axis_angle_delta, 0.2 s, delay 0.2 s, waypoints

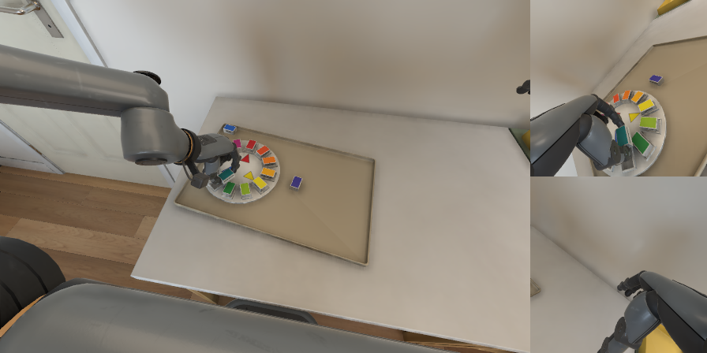R 518 -417 1026, 0 0 -100, 100 0 0, 96, tips 17 -13 122, 29 106 123, 6 107 125, -18 107 121. L 418 161 838, 1 -1 -100, -90 44 -1, 17, tips 16 -23 123, 25 -68 125, 6 -45 67, -13 -42 60. Camera 121 13 1276, 57 9 -82, 17 -99 0

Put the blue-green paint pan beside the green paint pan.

right position: 0.0 -0.1 -0.1; rotation: -0.51 0.29 -0.81 0.1
left position: 0.0 2.8 -0.5; rotation: 0.19 -0.13 -0.97 3.1; gripper: 0.2; thumb: 0.1 -0.5 -0.1; index: 0.0 0.5 -0.1; middle: 0.0 0.0 0.0; ring: 0.0 0.0 0.0
